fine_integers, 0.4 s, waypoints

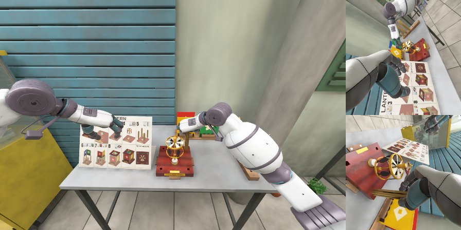R 795 -83 180, 66 -4 -75, 2 100 -4, 20, tips 20 35 154, 33 75 155, 9 75 155. L 641 287 271, 37 14 -92, -36 93 0, 50, tips 21 -23 153, 34 -93 155, 9 -94 155. Base. Head 0 29. Camera 242 0 588, 88 0 -48, 0 -100 0
79546,-8329,17976,77,24173,-542,1990,2009,3461,15354,3333,7512,15462,886,7469,15460,64125,28737,27110,-5038,26882,1014,5028,2142,-2253,15349,3391,-9281,15455,889,-9360,15501,0,0,0,13,4984

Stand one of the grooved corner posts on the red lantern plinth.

78950,-8326,19015,72,24174,-550,4053,2108,2450,15338,3333,8759,15458,887,8825,15454,64130,28732,27118,-5038,26882,1013,5060,2181,-2195,15353,3388,-9285,15453,886,-9363,15497,5,17,1,5,4988
